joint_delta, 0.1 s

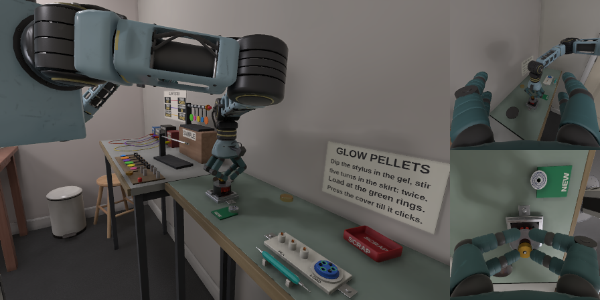R joints 83 49 -100 103 -98 77 73, 461 -197 60, 0 1 -100, -96 30 0, 10, tips 19 -13 109, 19 13 108, -19 15 110, -19 -15 110. L joints 25 37 -2 124 -76 67 -122, 442 93 381, 25 -96 -12, -97 -25 -4, 112, tips 19 66 131, 19 -66 131, -19 -66 131, -19 66 131. Torso joints 744. Base. Camera -57 -646 316, 73 64 -22, 66 -75 2

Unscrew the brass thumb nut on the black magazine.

R536484469476525490153499t500501500i500500501m500496499r500505500 L519502496496501503514500 T491 B500500500
